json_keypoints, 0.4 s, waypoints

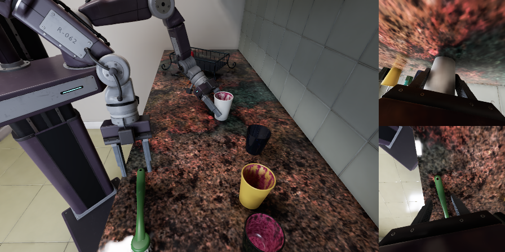R 439 110 80, 22 -14 -97, 54 84 0, 55. L 407 563 42, 82 4 -57, -5 100 0, 69. Camera 763 -13 478, -55 56 -62, 72 70 -1
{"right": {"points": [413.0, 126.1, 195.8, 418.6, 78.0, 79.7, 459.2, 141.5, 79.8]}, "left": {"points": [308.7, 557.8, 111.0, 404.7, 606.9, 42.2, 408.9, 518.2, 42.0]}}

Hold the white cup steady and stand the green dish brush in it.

{"right": {"points": [418.3, 121.7, 148.2, 424.0, 73.7, 32.1, 464.6, 137.2, 32.3]}, "left": {"points": [308.9, 557.7, 110.6, 405.0, 603.8, 41.8, 408.9, 521.1, 41.6]}}
